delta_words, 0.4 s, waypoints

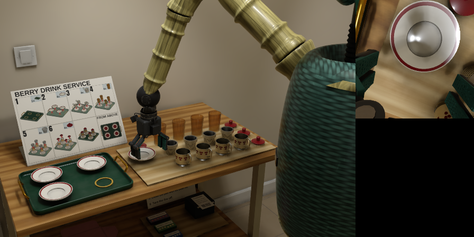R -109 751 1421, -1 100 0, 79 1 62, 112. Base. Camera 809, 0 39 92, 100 0 0

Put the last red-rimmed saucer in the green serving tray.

R left 6 down 20 away 9 tipaway 0 B500500500
